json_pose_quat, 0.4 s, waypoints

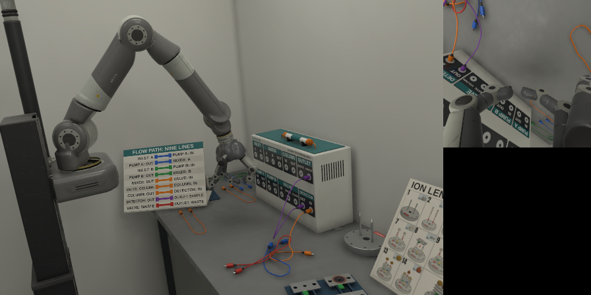R 608 -74 174, 24 -3 -97, -64 75 -18, 13, tips 0 -20 157, 30 122 160, 0 17 160, -30 125 157. Base. Camera 2 -1414 689, 36 90 -25, 91 -40 -11
{"arm": {"position": [0.608, -0.074, 0.174], "rotation": [0.109, -0.351, 0.928, -0.058], "gripper": 0.013, "thumb": [0.000, -0.020, 0.157], "index": [0.030, 0.122, 0.160], "middle": [0.000, 0.017, 0.160], "ring": [-0.030, 0.125, 0.157]}, "base": [0.000, 0.000, 0.000]}

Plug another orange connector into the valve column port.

{"arm": {"position": [0.526, 0.033, 0.124], "rotation": [0.095, -0.507, 0.856, 0.013], "thumb": [0.000, -0.019, 0.157], "index": [0.030, 0.126, 0.156]}, "base": [0.000, 0.000, 0.001]}
